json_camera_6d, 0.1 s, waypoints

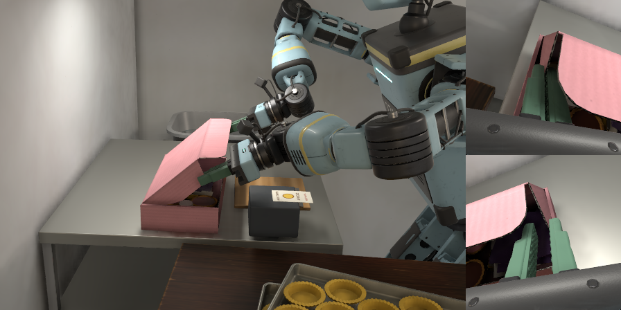R -16 -69 1429, -91 36 19, 10 -26 96, 15. L -63 52 1156, -91 39 14, -4 -43 90, 1. Base. Camera 580, 3 -94 -35
{"right": {"position": [-0.016, -0.069, 1.429], "rotation": [-0.394, -0.897, -0.202, 0.096, -0.258, 0.961], "gripper": 0.015}, "left": {"position": [-0.063, 0.052, 1.156], "rotation": [-0.411, -0.817, -0.406, -0.043, -0.427, 0.903], "gripper": 0.001}, "base": [0.000, 0.000, 0.000]}

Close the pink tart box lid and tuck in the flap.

{"right": {"position": [-0.013, -0.072, 1.431], "rotation": [-0.404, -0.894, -0.197, 0.098, -0.256, 0.962], "gripper": 0.015}, "left": {"position": [-0.064, 0.051, 1.155], "rotation": [-0.419, -0.814, -0.403, -0.044, -0.426, 0.904], "gripper": 0.003}, "base": [0.000, -0.001, 0.000]}
